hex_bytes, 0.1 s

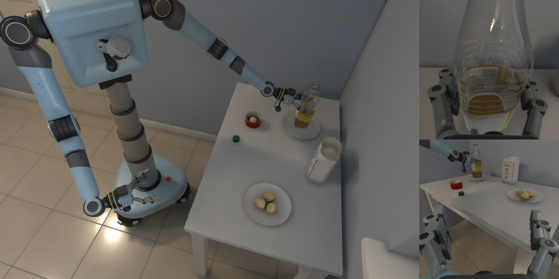R -210 917 549, 90 1 43, 43 -2 -90, 104. L 501 912 994, 93 23 -30, -31 1 -95, 75. Camera 1075, 0 76 65, 100 0 0

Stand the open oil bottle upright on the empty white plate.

8008008008008008000007E38038057FC8038065E8
